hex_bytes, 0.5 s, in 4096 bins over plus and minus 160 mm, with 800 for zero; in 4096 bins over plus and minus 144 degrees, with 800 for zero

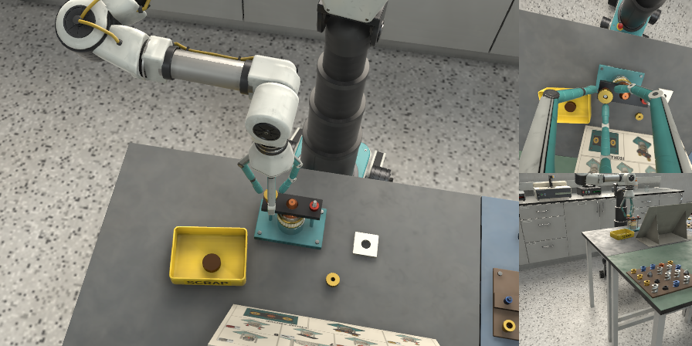R 13 1151 590, 0 100 0, 87 0 -49, 39, tips 0 -26 200, 22 13 200, -22 12 199. Base. Camera 2065, -1 87 49, 100 1 0

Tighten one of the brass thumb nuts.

8027FD7F87FF7FA46DC5E800800800800800800800800800800800800
